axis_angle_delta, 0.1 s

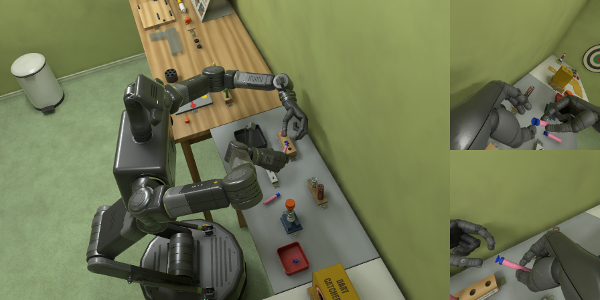R 486 63 128, 35 60 -72, 87 -50 0, 0, tips 16 36 124, 16 57 126, 7 44 68, -10 42 60, -21 40 54. L 526 133 155, -45 -79 -42, -87 49 0, 26, tips 15 -26 125, 24 -67 126, 6 -67 125, -10 -41 66, -22 -39 59. Base. Camera 416 -1013 1466, -8 64 -76, 99 -3 -14

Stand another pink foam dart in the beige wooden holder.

right position: 0.0 0.0 0.0; rotation: -0.04 0.54 -0.84 0.1; thumb: 0.1 0.5 -0.1; index: 0.1 -0.5 -0.1; middle: 0.0 0.0 0.0; ring: 0.0 0.0 0.0; little: 0.1 0.0 0.0
left position: -0.5 -0.6 -0.5; rotation: -0.86 0.30 0.41 1.8; thumb: 0.0 0.0 0.0; index: 0.0 0.0 0.0; middle: 0.0 0.0 0.1; ring: 0.0 0.0 0.0; little: 0.0 0.0 0.0
base: 0.0 0.0 0.0
